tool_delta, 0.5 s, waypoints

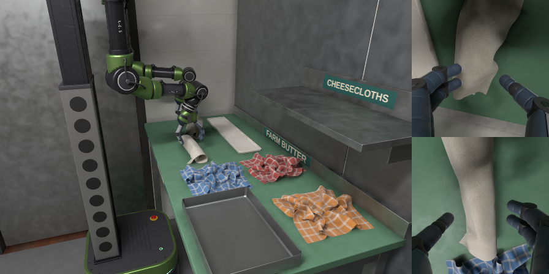R -73 522 1221, 15 99 5, 94 -16 31, 75, tips 0 -47 145, 12 45 147, -12 45 147. L -103 505 1526, 25 96 12, -95 27 -14, 54, tips 0 36 146, 12 -35 147, -12 -35 147. Base. Camera 1393, 0 39 92, 100 1 0

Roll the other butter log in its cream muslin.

R500465489498500500501t500500500i500501500m500500500 L505519506498510513515t500508500i500492500m500493500 B500500500
